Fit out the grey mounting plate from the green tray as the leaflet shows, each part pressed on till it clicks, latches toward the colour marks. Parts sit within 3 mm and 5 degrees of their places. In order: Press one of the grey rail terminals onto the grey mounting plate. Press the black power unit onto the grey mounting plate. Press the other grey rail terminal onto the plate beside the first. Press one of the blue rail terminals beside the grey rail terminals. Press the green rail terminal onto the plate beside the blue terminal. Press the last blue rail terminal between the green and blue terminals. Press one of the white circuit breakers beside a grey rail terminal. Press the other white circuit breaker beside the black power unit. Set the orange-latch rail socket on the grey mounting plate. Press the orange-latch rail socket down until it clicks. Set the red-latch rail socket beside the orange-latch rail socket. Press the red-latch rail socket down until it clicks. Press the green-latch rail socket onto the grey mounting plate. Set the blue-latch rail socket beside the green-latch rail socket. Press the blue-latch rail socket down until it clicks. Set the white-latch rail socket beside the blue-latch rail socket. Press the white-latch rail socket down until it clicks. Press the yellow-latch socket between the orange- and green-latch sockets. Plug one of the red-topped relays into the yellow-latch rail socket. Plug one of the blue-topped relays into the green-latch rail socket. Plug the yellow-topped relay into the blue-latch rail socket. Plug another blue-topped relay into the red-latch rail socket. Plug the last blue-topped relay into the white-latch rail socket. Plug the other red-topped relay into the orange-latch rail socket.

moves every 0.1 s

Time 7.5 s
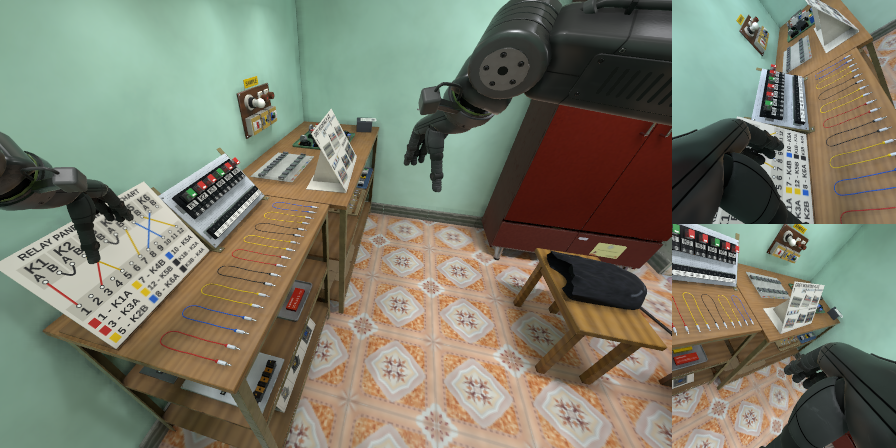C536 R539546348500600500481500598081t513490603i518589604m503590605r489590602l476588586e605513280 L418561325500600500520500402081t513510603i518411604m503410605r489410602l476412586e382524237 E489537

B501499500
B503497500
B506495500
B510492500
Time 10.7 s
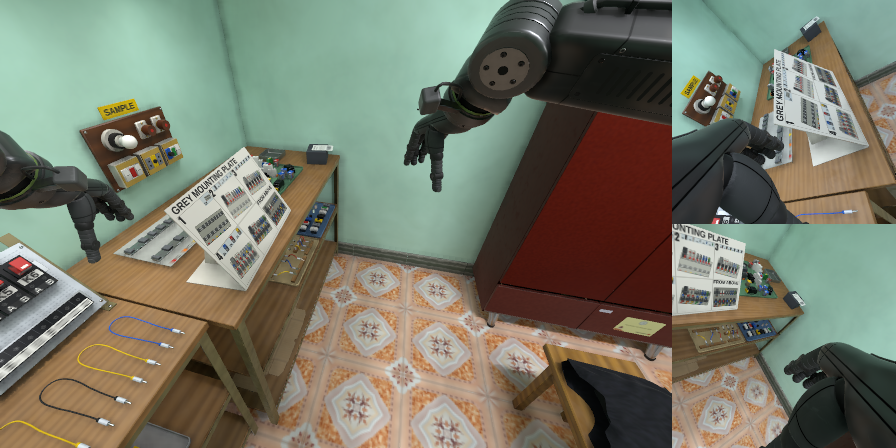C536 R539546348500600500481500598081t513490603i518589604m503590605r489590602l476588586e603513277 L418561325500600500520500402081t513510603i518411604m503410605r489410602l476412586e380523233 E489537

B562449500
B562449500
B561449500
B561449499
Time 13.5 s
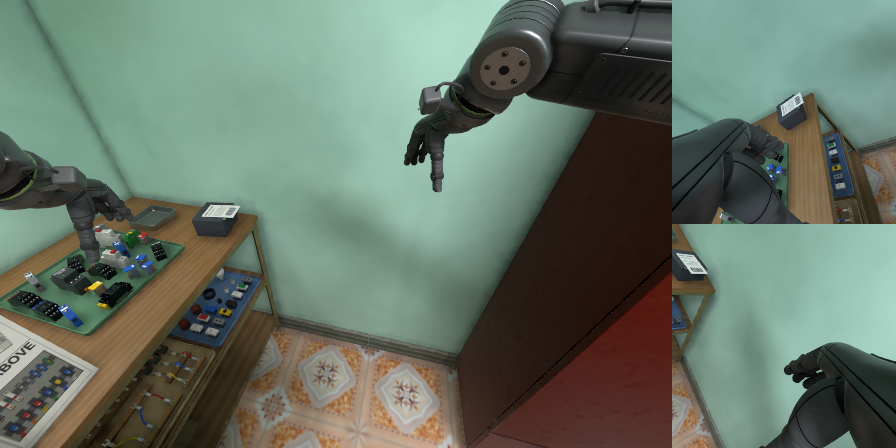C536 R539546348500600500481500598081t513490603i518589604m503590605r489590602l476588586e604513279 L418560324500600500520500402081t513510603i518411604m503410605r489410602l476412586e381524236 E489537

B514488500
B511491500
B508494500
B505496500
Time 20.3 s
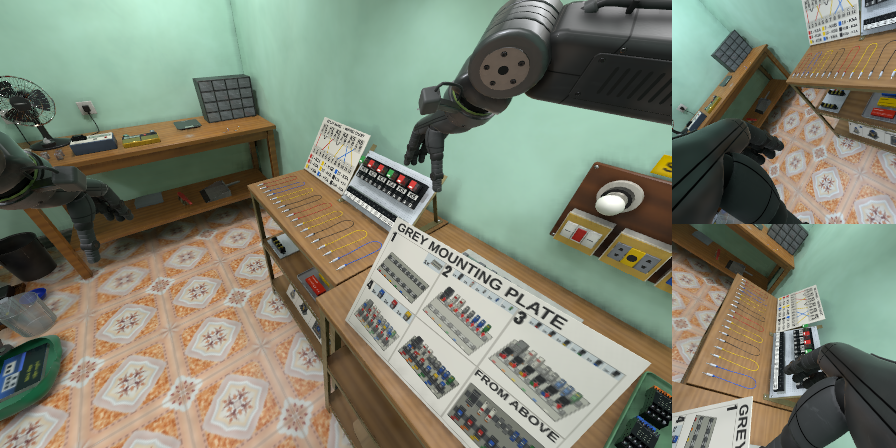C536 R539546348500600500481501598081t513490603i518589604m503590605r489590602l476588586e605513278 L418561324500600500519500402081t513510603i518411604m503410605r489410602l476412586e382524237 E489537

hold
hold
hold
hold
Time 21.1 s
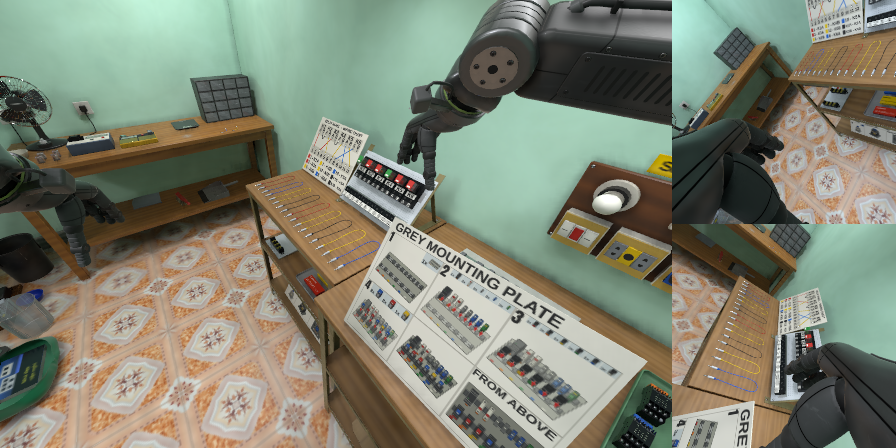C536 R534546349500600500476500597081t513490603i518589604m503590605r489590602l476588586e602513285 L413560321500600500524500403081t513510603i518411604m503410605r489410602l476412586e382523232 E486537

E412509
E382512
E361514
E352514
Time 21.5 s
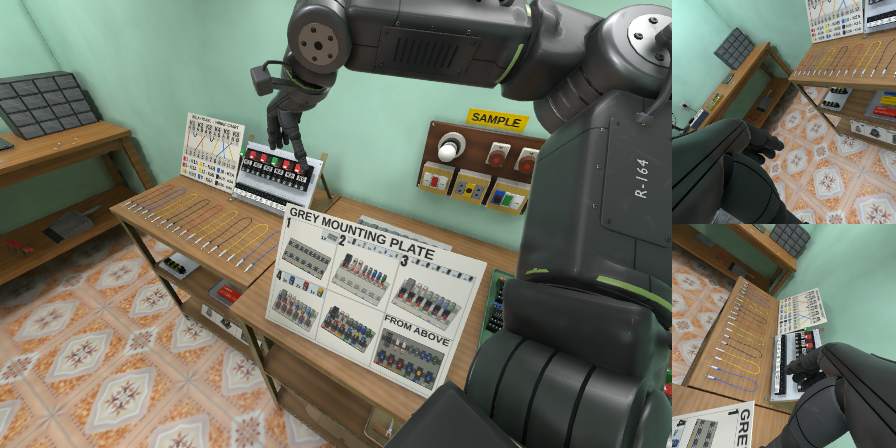C539 R473545350500600500434500575081t513490603i518589604m503590605r489590602l476588586e564512324 L380559269500600500566500425081t513510603i518411604m503410605r489410602l476412586e393522176 E459540

E356514
E373512
E402510
E439506
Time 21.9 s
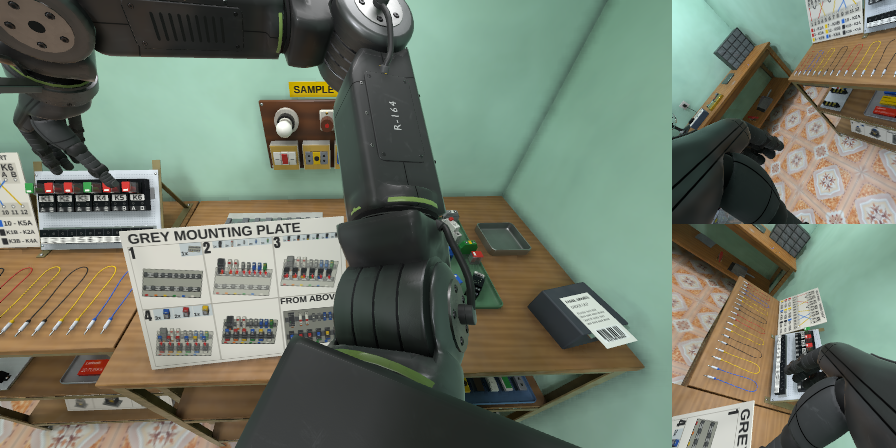C542 R416544320500600500406500533081t513490603i518589604m503590605r489590602l476588586e507510342 L375558203500600500595500467081t513510603i518411604m503410605r489410602l476412586e432521128 E429543

hold
hold
hold
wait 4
Ri499500500m500496500r500499500
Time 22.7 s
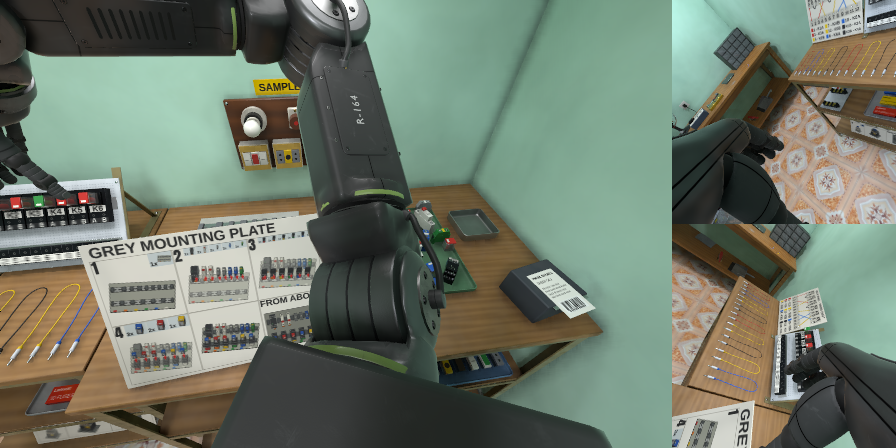C542 R410544314500600500404500526081t513490603i518589604m503590605r489590602l476588586e499510343 L377558195500600500597500474081t513510603i518411604m503410605r489410602l476412586e439521124 E425543

Ri498500500m500476497r500485501l500495502
Ri496500500m501455480r500459492l502472506
Ri496500500m501455466r502447467l506450491
Rm501473462r502463457l506452467
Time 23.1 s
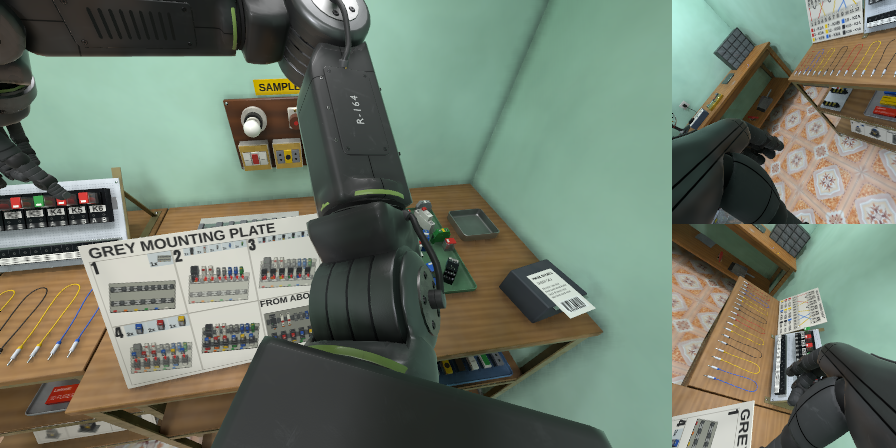C542 R410544314500600500404500526065t513490603i514589604m504546587r490548593l480559591e499510343 L377558195500600500597500474081t513510603i518411604m503410605r489410602l476412586e439521124 E425543

Rr502485466l502474462
Rl501495475
Rr500499494l501501490
Rr500500496
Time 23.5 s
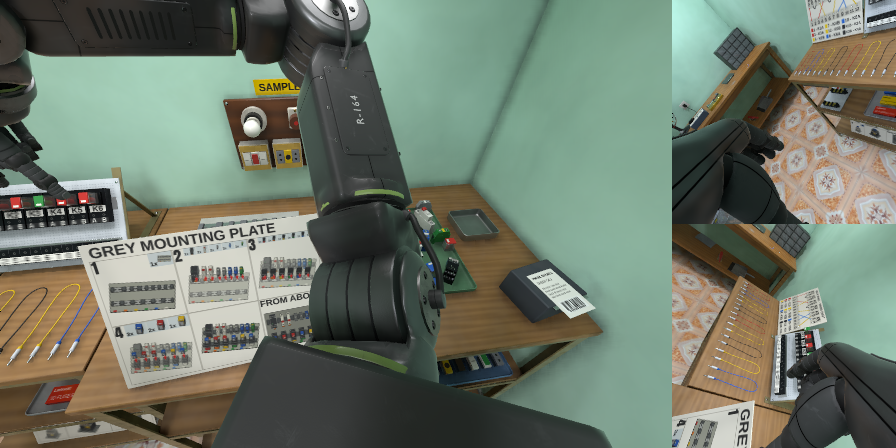C542 R410544314500600500404500526060t513489603i513588604m505537563r492533558l482532553e499510343 L377558195500600500597500474081t513510603i518411604m503410605r489410602l476412586e439521124 E425543

R501501503499501500500l500500497
R500505511497503501500l500500499
R499512524495507502500e505520513
R500522541491511504500e509534520
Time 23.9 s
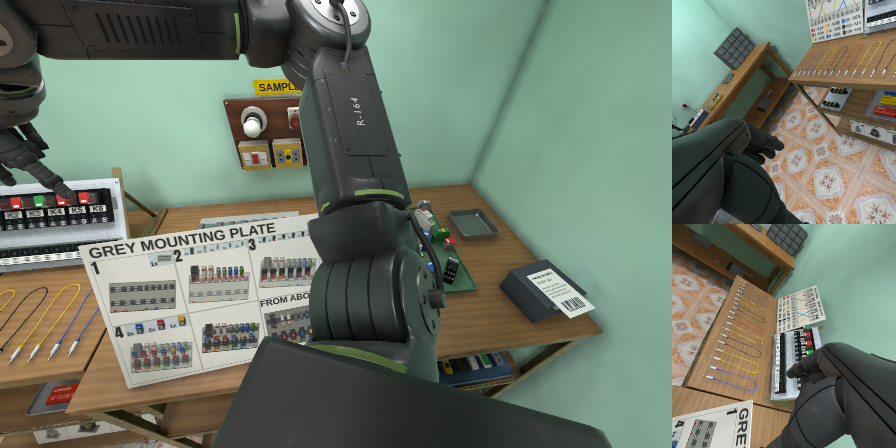C542 R409545317500600498404500529060t513489603i513588604m505537563r492533556l482532550e500512344 L377558195500600500597500474081t513510603i518411604m503410605r489410602l476412586e439521124 E425543

R503534559488517505500e516548526
R510548578486523505500e526559528
R521562594486529504500e536568526
R538576607487535503500e548573520
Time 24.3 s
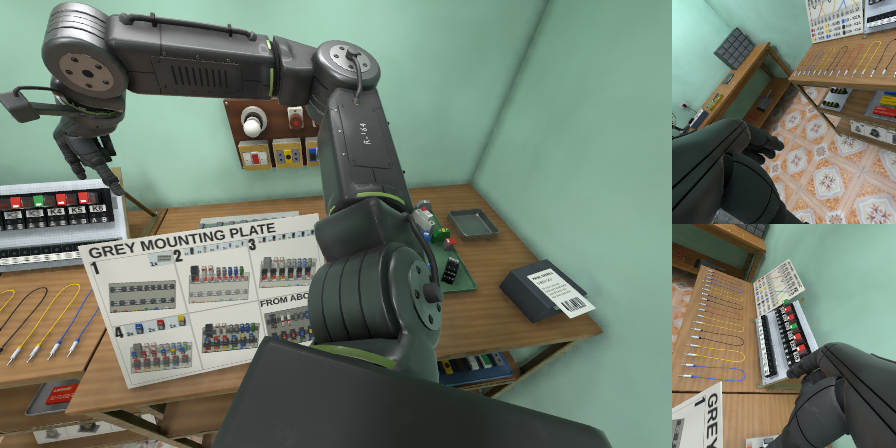C542 R411558338492598484413501549060t513489603i513588604m505537563r492533556l482532550e508530353 L377558195500600500597500474081t513510603i518411604m503410605r489410602l476412586e439521124 E425543

R559589615489540502500
R585597618491545499500
R612601614495548496500e580563488
R636597604499549492500e585550475
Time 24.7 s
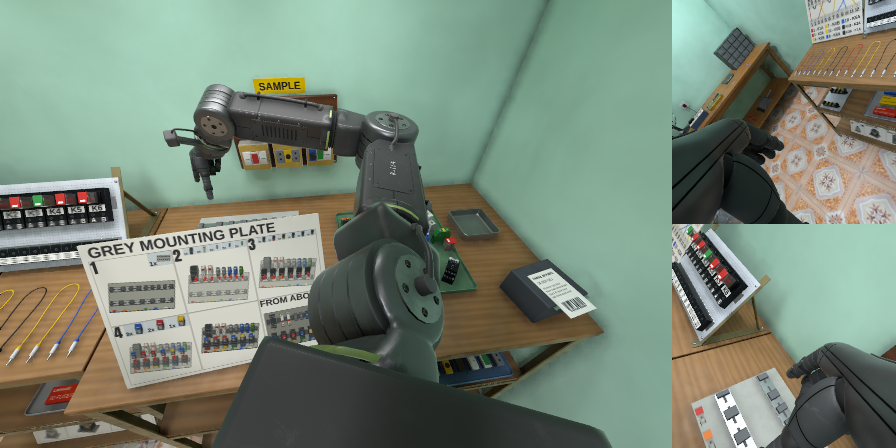C542 R433587375483596478444509582060t513489603i513588604m505537563r492533556l482532550e529553354 L377557195500600500597500474081t513510603i518411604m503410605r489410602l476412586e439521124 E425543

R656587589503548489500e585534465
R666570572506545486500e582521457
R666552552508540485500e572509455
R654535535509535484500
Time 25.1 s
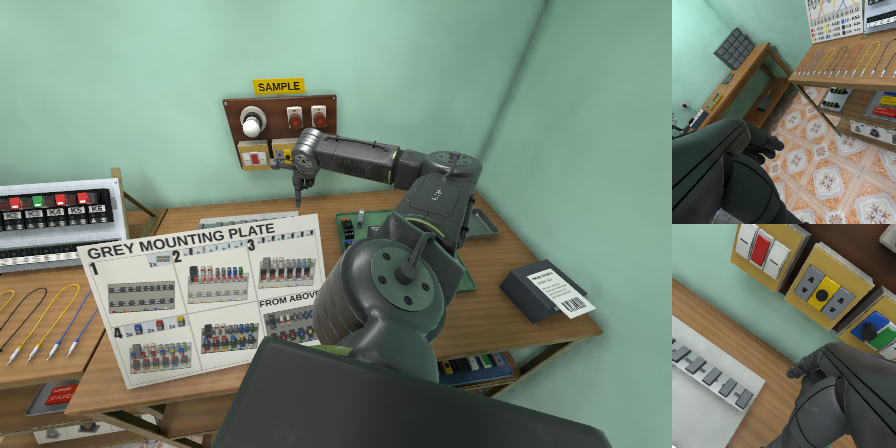C542 R483613401486598489492510599060t513489603i513588604m505537563r492533556l482532550e555563342 L376558195500600500597500474081t513510603i518411604m503410605r489410602l476412586e439521124 E425543

R632520521508528485500
R602510511507521488500
R567503505505514491500
R536500502
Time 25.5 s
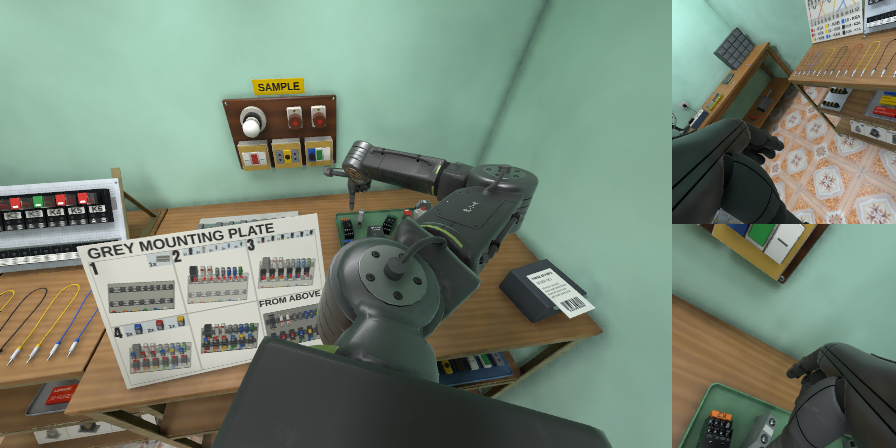C542 R519619407498600499520502598060t513489603i513588604m505537563r492533556l482532550e568562331 L376558195500600500597500474081t513510603i518411604m503410605r489410602l476412586e438521124 E425543

hold
hold
hold
R501500499
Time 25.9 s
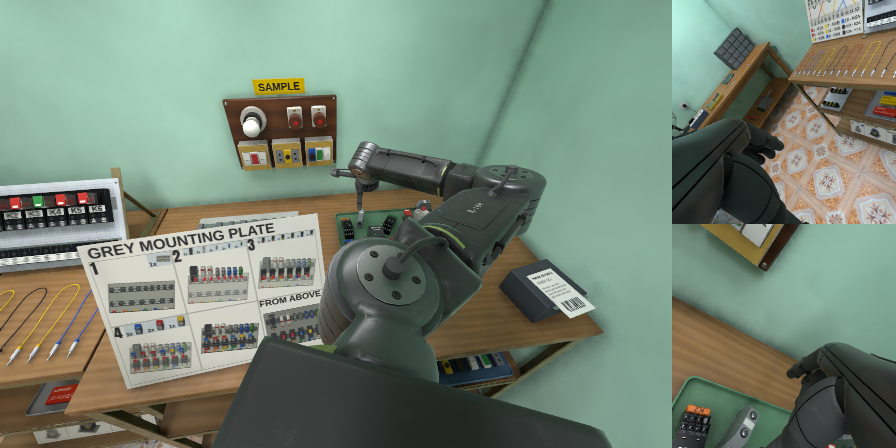C542 R523619408500600500522500597060t513489603i513588604m505537563r492533556l482532550e569561330 L376558195500600500597500474081t513510603i518411604m503410605r489410602l476412586e438521124 E425543

hold
R501503499t500505501i500495501
R501508499t500511501
R501515499t500508501i500495501
R501521500t500506500i500499499
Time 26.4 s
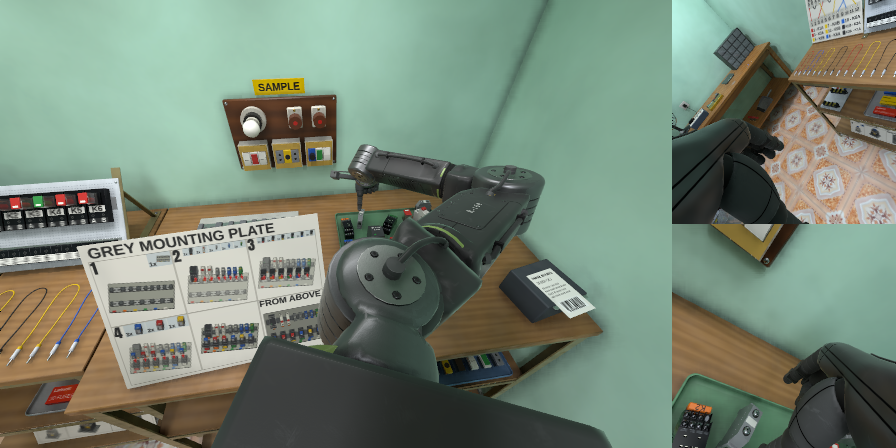C542 R523621408500600500522500597047t513498605i513579607m505537563r492533556l482532550e569562330 L376558195500600500597500474081t513510603i518411604m503410605r489410602l476412586e438521124 E425543

R502525500i500501499
R502526500500501501500i500503498
R502526500i500503498
R501527499i500503498
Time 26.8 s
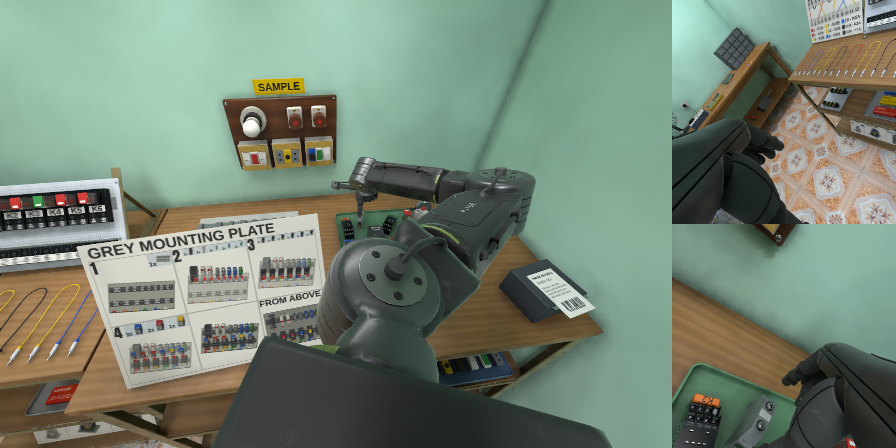C542 R524630408500600500523500597044t513500604i513577607m505537563r492533556l482532550e568563331 L376558195500600500597500474081t513510603i518411604m503410605r489410602l476412586e438521124 E425543

R500525499500500500500t500503501i500505499
R500522499t500514501i500494501m500500498r500501498l500501499
R501516499t500499500i500503498m500500499r500501500l500501500
Rt500496499i500502498
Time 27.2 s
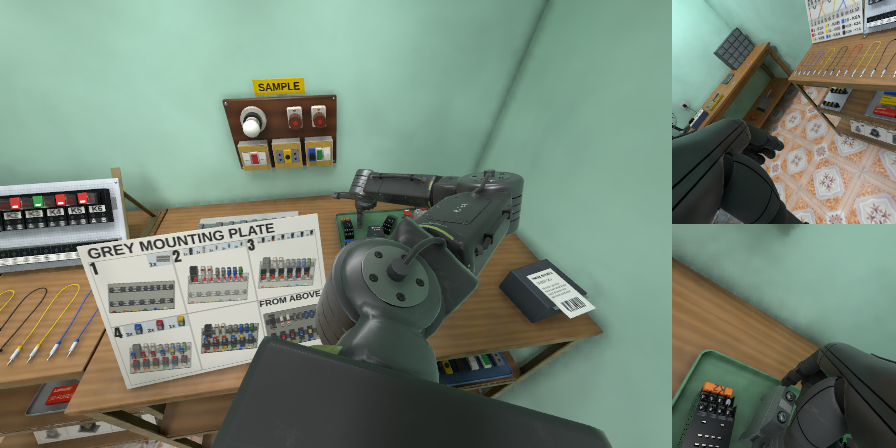C542 R524637408500600500523500597036t513508605i513575607m505537562r492534555l482533550e566565332 L376558195500600500597500474081t513510603i518411604m503410605r489410602l476412586e438521124 E425543

Ri500505498m500500501r500500501
Ri500504498
Ri500504498
Ri500504498
Rt500511501i500497501m500500499r500500499l500500499
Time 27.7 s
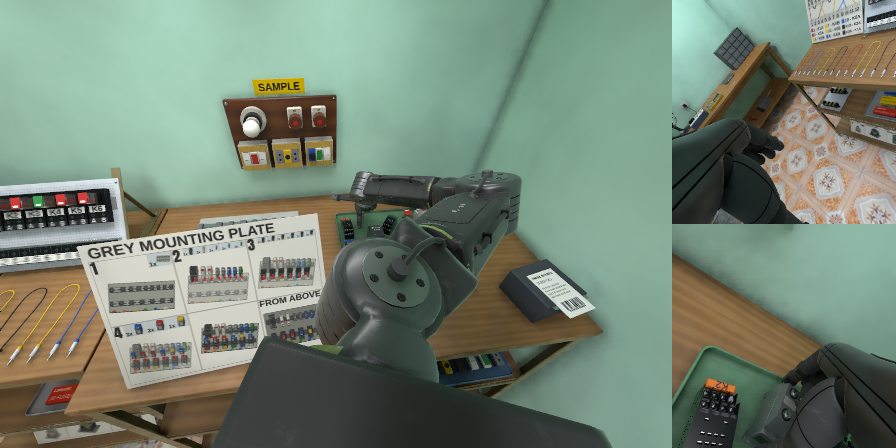C542 R524638408500600500523500597044t513501604i513577607m505537562r492534556l482533550e566566332 L376558195500600500597500474081t513510603i518411604m503410605r489410602l476412586e438521124 E425543

Rt500524499i500484501m500500497r500500497l500500498
Rt501532496i501474499l501500498
Rt500494500i500510498m500500501r500500501l501499501
R501498499t500487500i499508497r500500502l500500501
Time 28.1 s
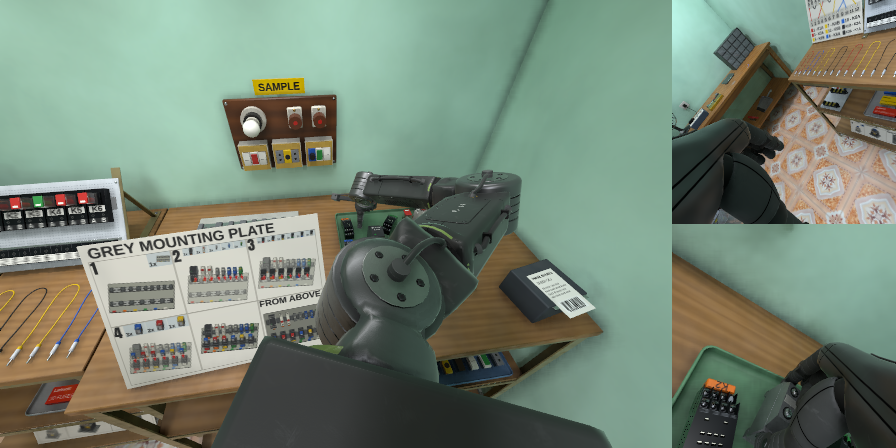C542 R524638408500600500523500597033t513510605i513575607m505537561r492534554l482533549e566566332 L376558195500600500597500474081t513510603i518411604m503410605r489410602l476412586e438521124 E425543

Rt500485499i499508496l500500501
Rt500491499i500502498
R500499499t500499500
Rt500502500i500499501
Rt500503500i500494501
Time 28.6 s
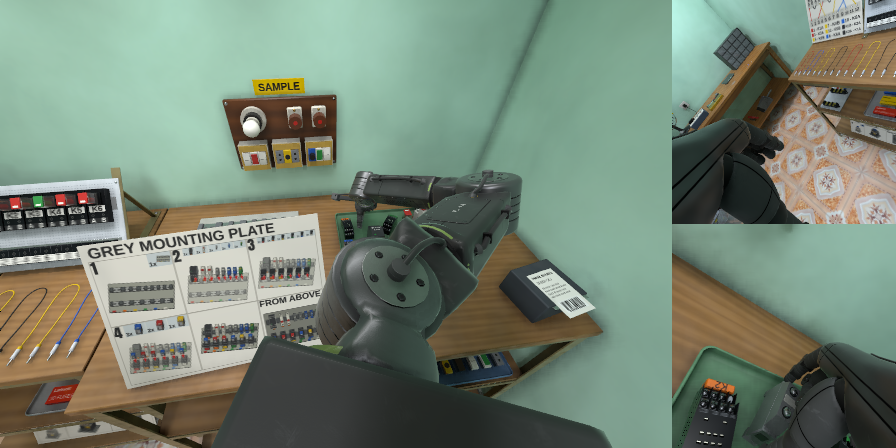C542 R524638408500600500523500597046t513500605i513579605m505537562r492534555l482533550e566565332 L376558195500600500597500474081t513510603i518411604m503410605r489410602l476412586e438521124 E425543

Rt500504500i500493501
Rt500505500i500495500
Ri500497500
Rt500504500i500497500
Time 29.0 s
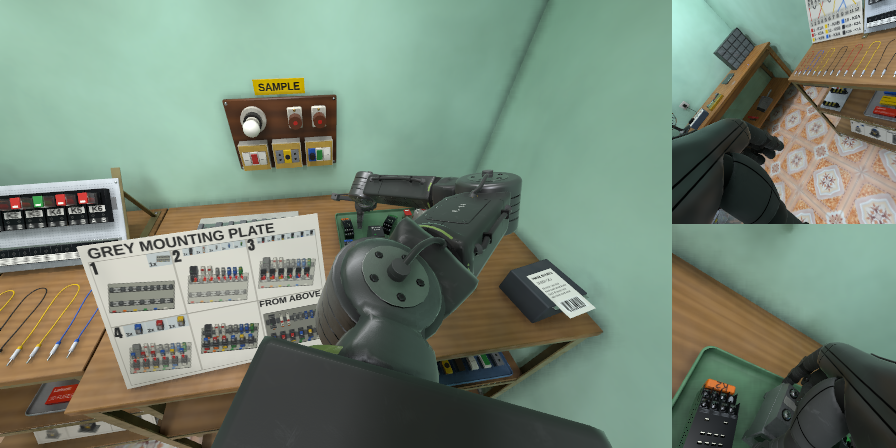C542 R524638408500600500523500597038t513504605i513572606m505537562r492534555l482533550e566565332 L376558195500600500597500474081t513510603i518411604m503410605r489410602l476412586e438521124 E425543

Rt500503500i500496500
Rt500504500i500496500
Rt500504500i500496500
Rt500503500
Rt501512499i501488498m500500498r500500499l500500499
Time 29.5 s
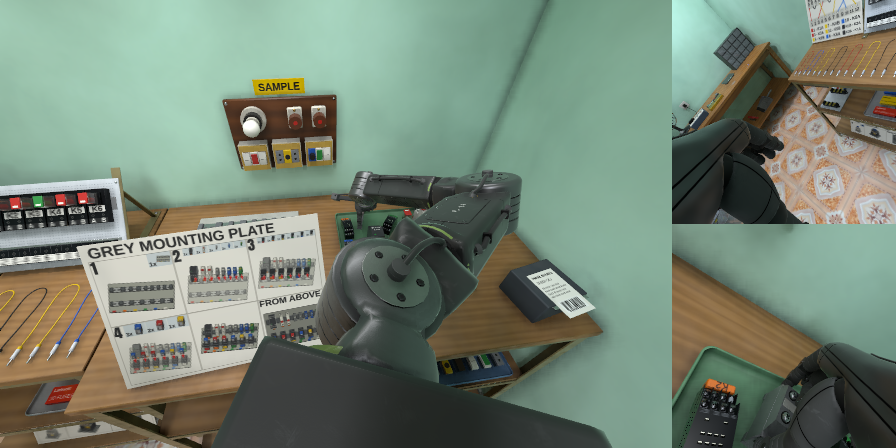C542 R524638408500600500523500597033t512508605i513569606m505537562r492534555l482533550e566565332 L376558195500600500597500474081t513510603i518411604m503410605r489410602l476412586e438521124 E425543

Rt502521497i502479496m500500497r500500497l500500498
Rt502524496i503476495
R501498499t502526495i503475494m500500497l501500498
R501492499r500500498l501501498
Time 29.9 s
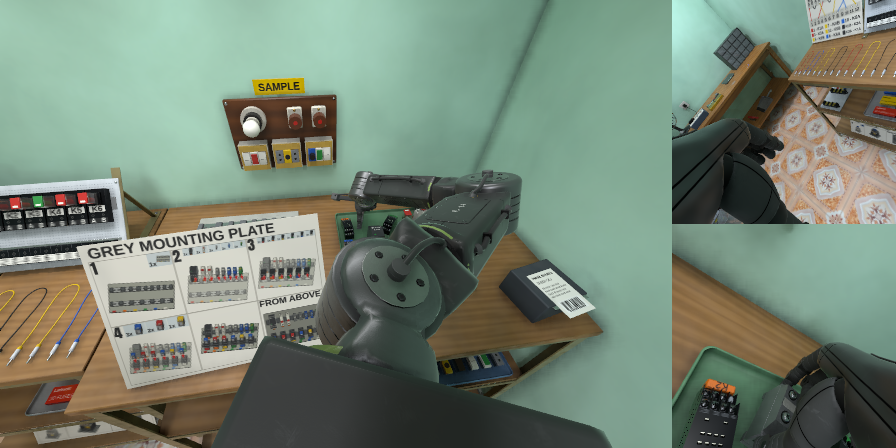C542 R524638408500600500523500597031t513509604i514568605m505537558r492534552l482533547e566565332 L376558195500600500597500474081t513510603i518411604m503410605r489410602l476412586e438521124 E425543

R501485499m500500497r500500498e504499496
R500474499r500500498l500500498
R497466498
R481464498500498500500m501500498r500500498l500500498
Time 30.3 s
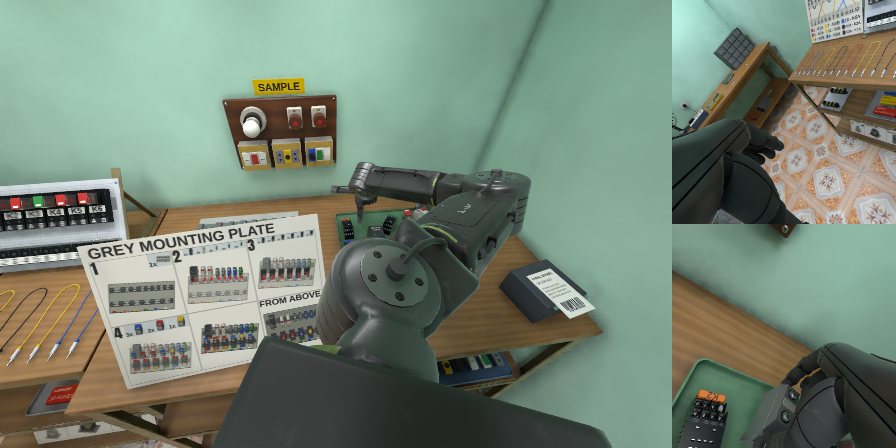C542 R524632408500600500523500597031t513509604i514568605m505537556r492534550l482534545e567564331 L376558195500600500597500474081t513510603i518411604m503410605r489410602l476412586e438521124 E425543

R463467497500495500500
R444476496500493500500e479495521
R434483496500492500500m500501498r500501498l500501499e471498526
R428490495500492500500
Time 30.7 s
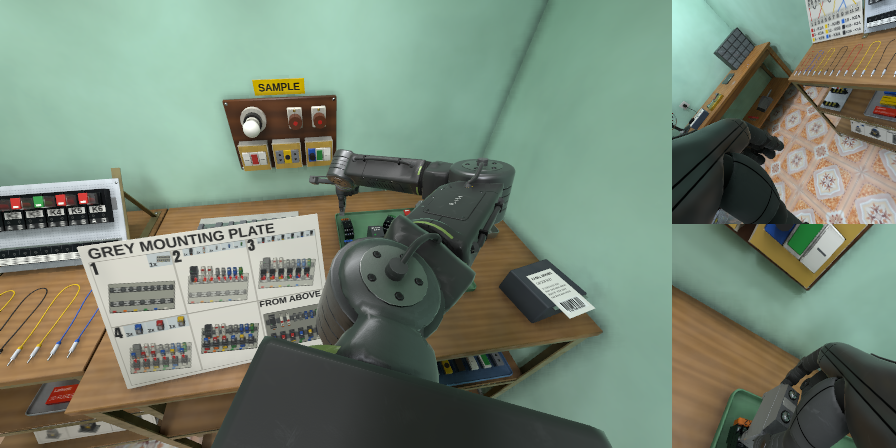C542 R506623407500600500516500599031t513509604i514568605m506537554r492535548l482534544e562562336 L376558195500600500597500474081t513510603i518411604m503410605r489410602l476412586e438521124 E425543

R426493495500492500500
R426495495500492500500
R425496495500492501500
R425497494500491501500r499501499l500500499
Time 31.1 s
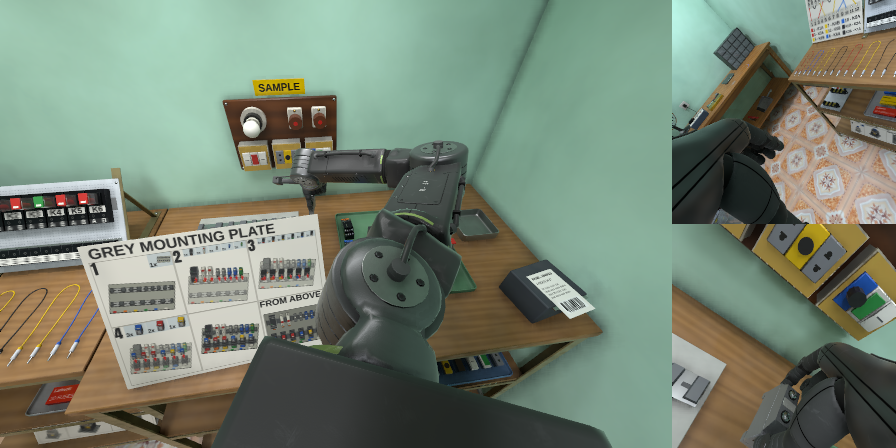C542 R485622406500600500508500600031t513509604i514568605m506538553r492535547l482535543e548560347 L376558195500600500597500474081t513510603i518411604m503410605r489410602l476412586e439521124 E425543

R426499494500491501500
R426500494500491501500
R426501495501492501500
R426503495501492500500
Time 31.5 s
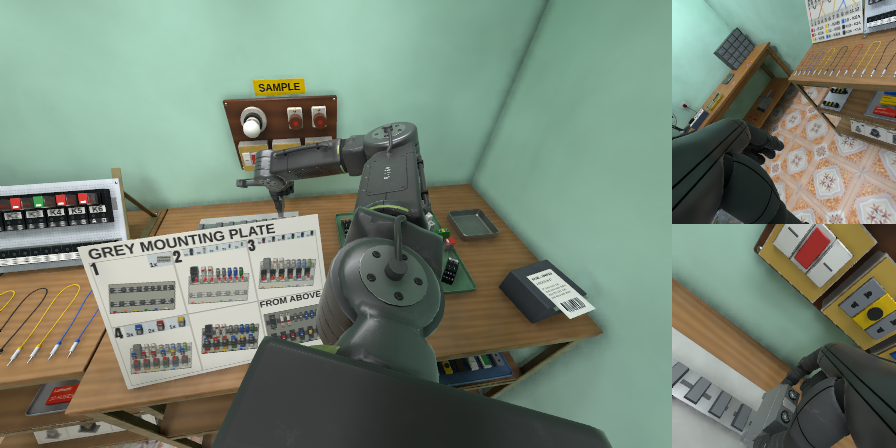C542 R458622405500600500498500600031t513509604i514568605m506538553r491536547l482535542e529555354 L376558195500600500597500474081t513510603i518411604m503410605r489410602l476412586e439521124 E425543

R427506495501492500500
R433511495500492500500
R442516495500493501500
R460520496
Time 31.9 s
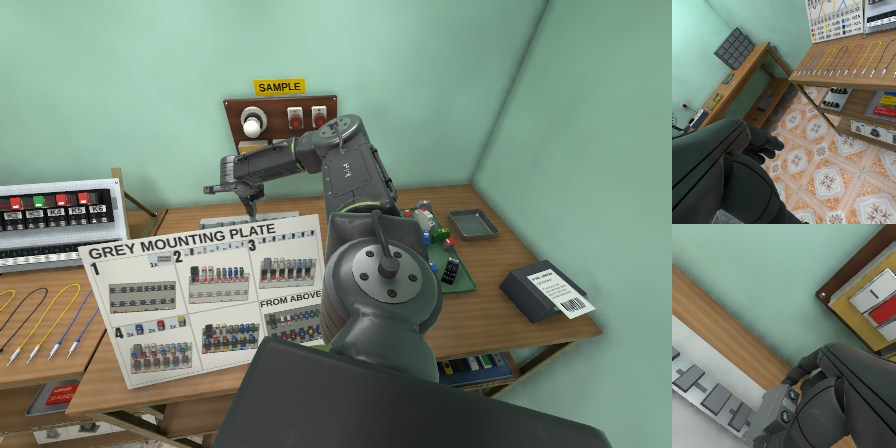C542 R437627403500600499489501599031t513509604i514568605m506538553r491536547l482535542e508553356 L377558195500600500597500474081t513510603i518411604m503410605r489410602l476412586e439521124 E425543

R477522497501497501500
R491516499
R497509499t503525495
hold
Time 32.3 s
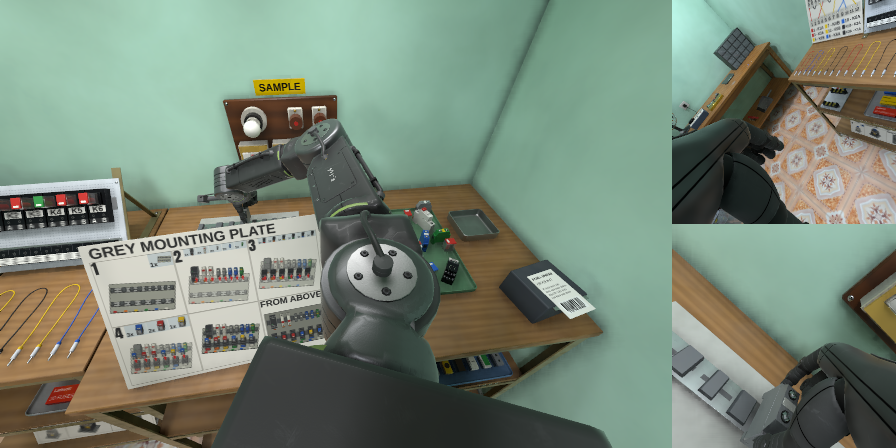C542 R433632403500600500488500599031t513509604i514568605m506538553r491536547l482535542e501555355 L377558195500600500597500474081t513510603i518411604m503410605r489410602l476412586e439521124 E425543

hold
R501499499
hold
R501499500t502529494i502471493
R501500502499501500500t502530493i502471492
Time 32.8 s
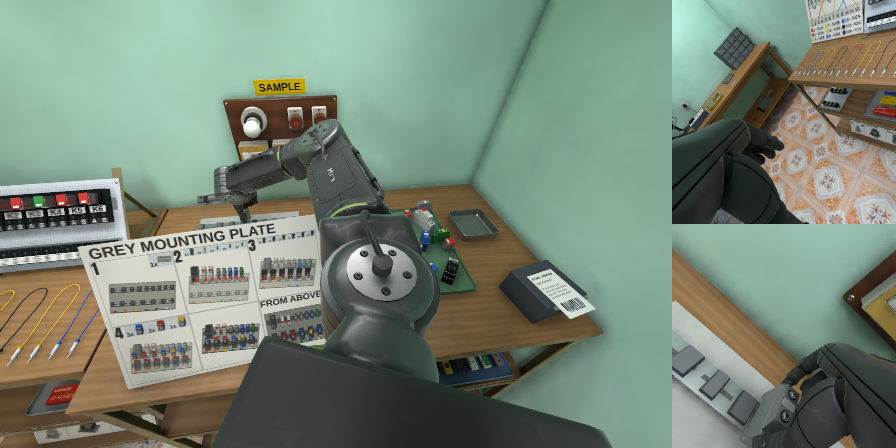C542 R433632403500600500487500599031t514509605i513568605m506538553r491536547l482535542e500555355 L377558195500600500597500474081t513510603i518411604m503410605r489410602l476412586e439521124 E425543

R501500503499501499500
R501501503
R501502502500501499500
R501503500
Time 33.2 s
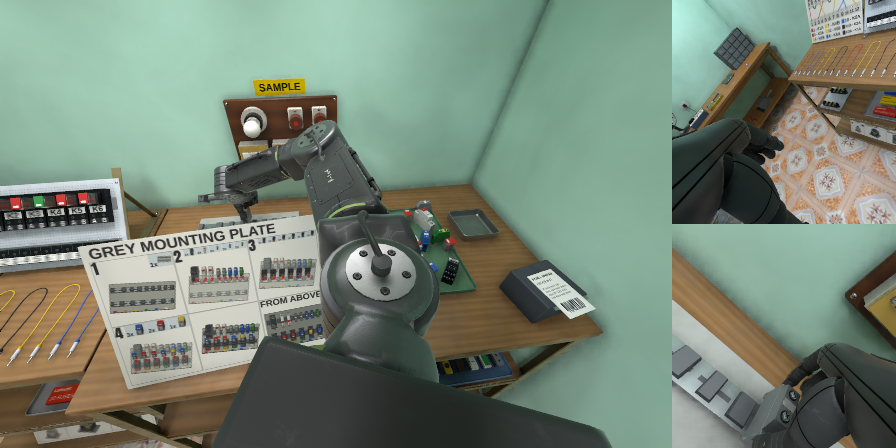C542 R433633404501600499488501599031t514509605i513568605m506538553r491536547l482535542e499556355 L377558195500600500597500474081t513510603i518411604m503410605r489410602l476412586e439521124 E425543

R501505500
R501505499
R501506499
R501506499
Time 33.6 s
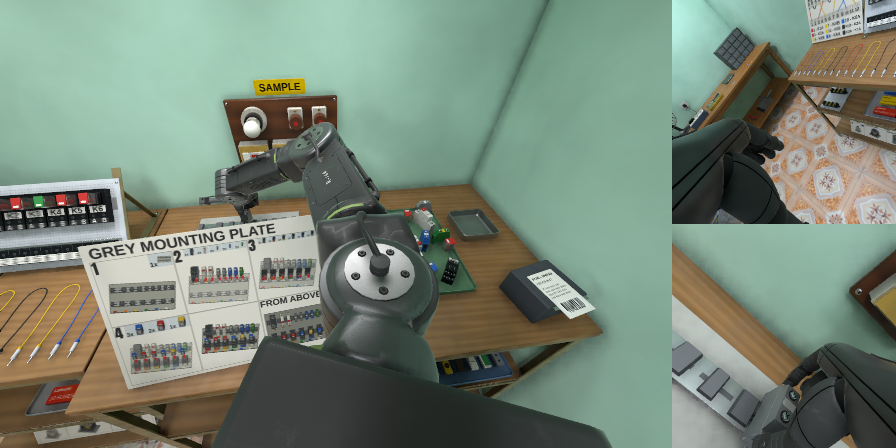C542 R433635404501600499489501599031t514509605i512568605m506538553r491536547l482535542e498556354 L377558195500600500597500474081t513510603i518411604m503410605r489410602l476412586e439521124 E425543

R501507499
R501507499
R500508499
R500509500
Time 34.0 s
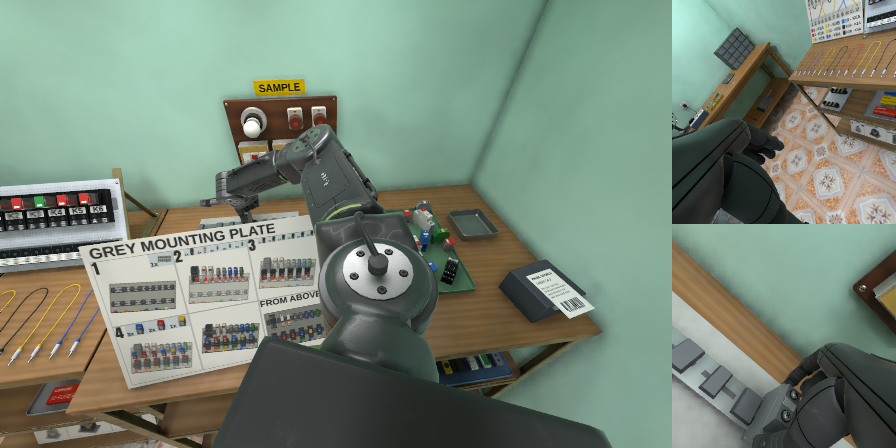C542 R432636405501600500489501599031t514510604i512568605m506538553r491536547l482535542e497557355 L376558195500600500597500474081t513510603i518411604m503410605r489410602l476412586e439521124 E425543

R501511500t501529493
R501512500
R501514500
R501514500
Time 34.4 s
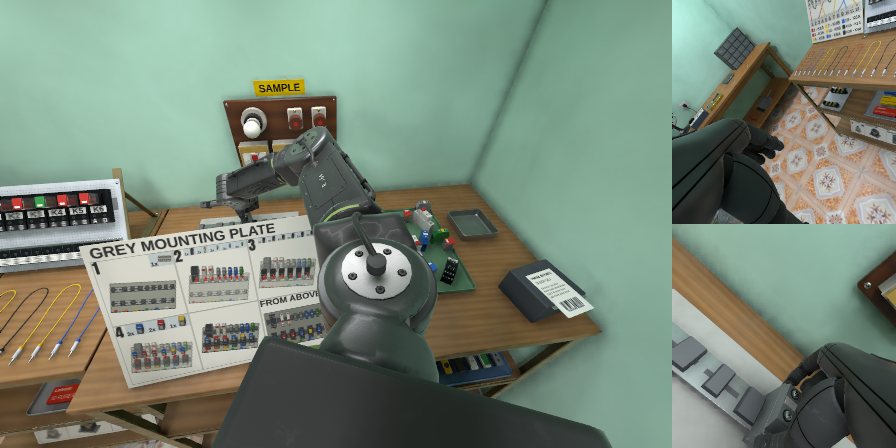C542 R432638405501600500489500599031t513510604i512568605m506538553r491536547l482535542e496558355 L376558195500600500597500474081t513510603i518411604m503410605r489410602l476412586e439521125 E425543

R502514500
R500501501500500500500
R501501501
hold
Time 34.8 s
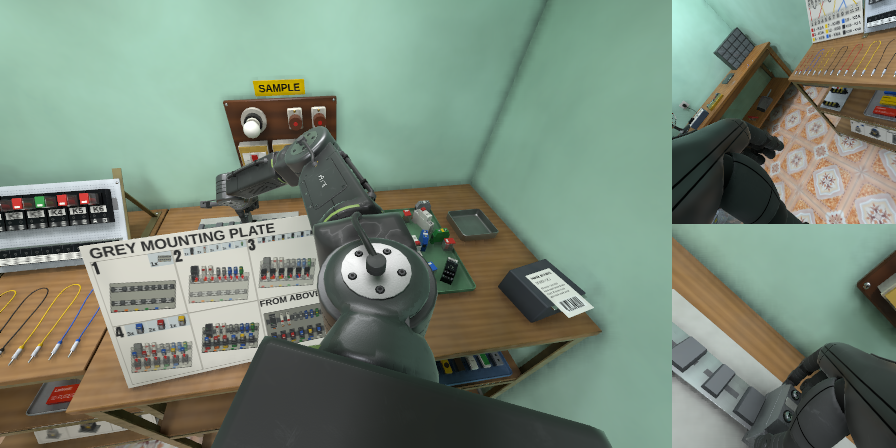C542 R432638405501600500489500599031t512510604i512568605m506538553r491536547l482535542e496558355 L376558195500600500597500474081t513510603i518411604m503410605r489410602l476412586e439521125 E425543

hold
R501502500
hold
Rt502527495i503474494
R501502499t501512499i502488499
R501501499t500499500i501500500
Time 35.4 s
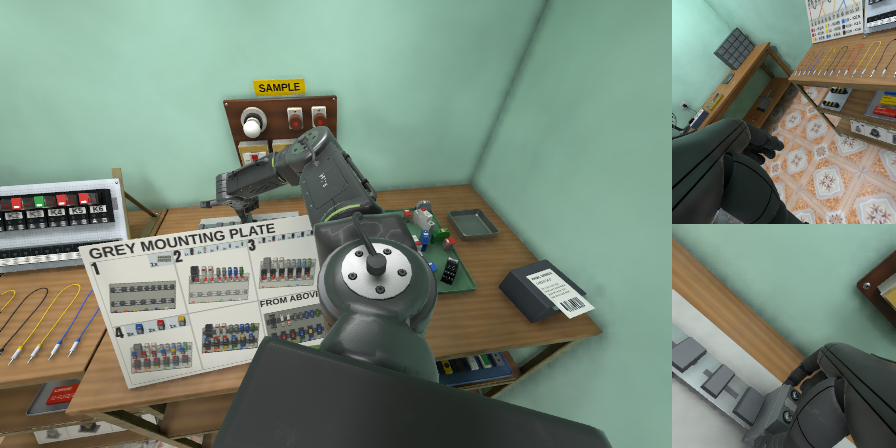C542 R432637405501600500489500599032t513509604i512568605m506538553r491536547l482535542e496558354 L376558195500600500597500474081t513510603i518411604m503410605r489410602l476412586e439521124 E425543

R501500499i500501500
R501499499t500498500i500501500
R501494499t500498500i500501500
R501487499t500497500i500503500
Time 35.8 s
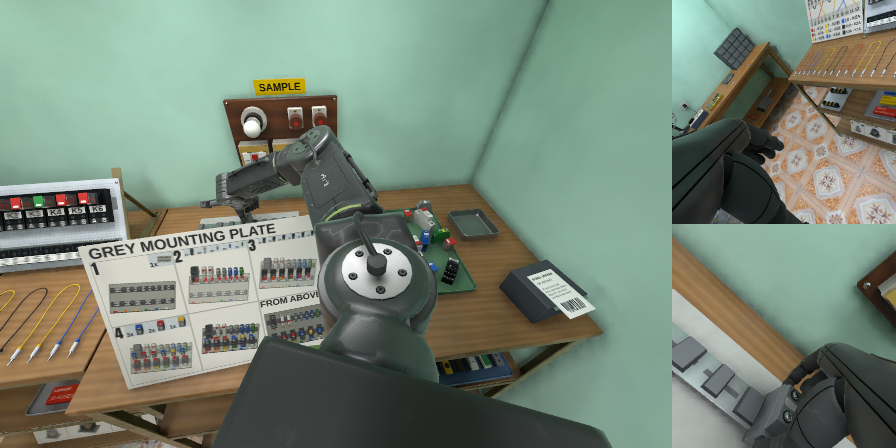C542 R432637404501600500489501599036t512506604i512571605m506538553r491536547l482535542e497558354 L377558195500600500597500474081t513510603i518411604m503410605r489410602l476412586e439521124 E425543

R503477499t500495500i500507500m500499504r500500503l501498502
R505468498t500496500i500505500m500500505r500499503l500499504
R517465496499500501500t500498500i500502500m500500505r500498506l500499503
R533466493499500503500m500500505r500499503l500499505
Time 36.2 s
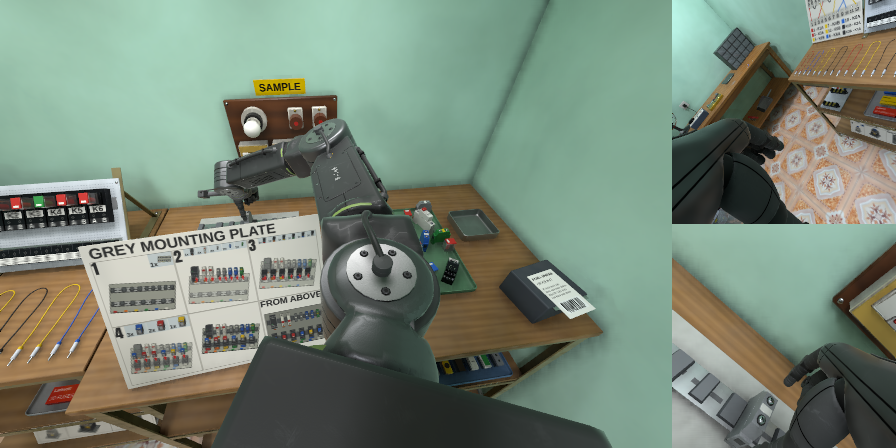C542 R434629404500600500489500599042t512502604i512576605m506537557r491535550l482533546e502555355 L377558195500600500597500474081t513510603i518411604m503410605r489410602l476412586e439521124 E425543

R551472489499500505500t500501500
R563479487499500507500m500499503r500500502l501500503
R570485485499500507500
R573491484499501507500e583510480
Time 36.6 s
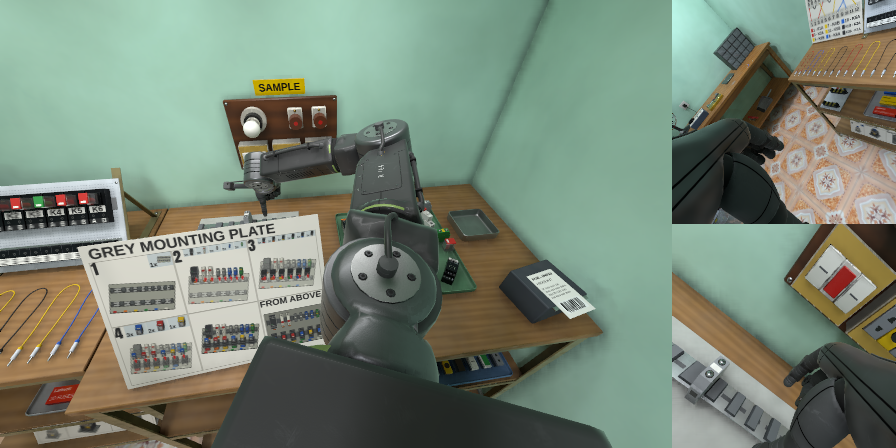C542 R454621400493600499489500599040t512503604i512576605m506536562r491534554l482533549e526554355 L377558195500600500597500474081t513510603i518411604m503410605r489410602l476412586e439521124 E425543

R573494483499501507500r500500502l500500501e582512473
R573498483498501508500
R574500483498500508500
R575500484499500508500
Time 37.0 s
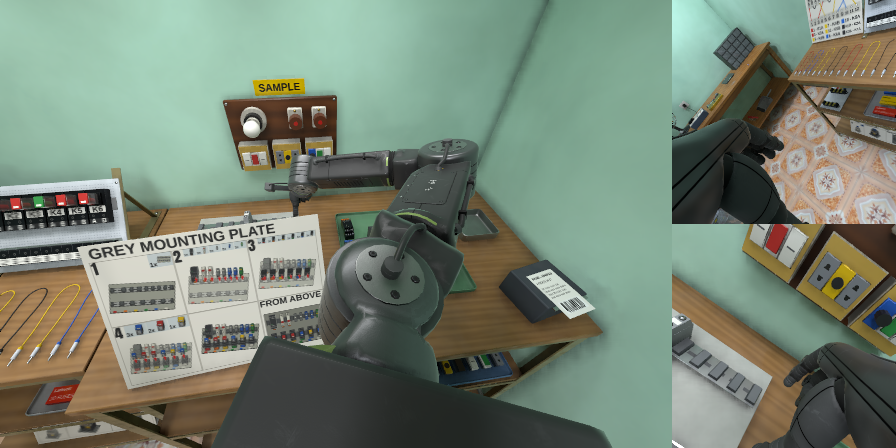C542 R477620395484599498490500599040t512503604i512576605m506536562r491534555l482533550e551558345 L376558195500600500597500474081t513510603i518411604m503410605r489410602l476412586e439521124 E425543

R575500484499500507500e566504448
R575499484499501507500
R574500484499501507500
R574501484499501508500
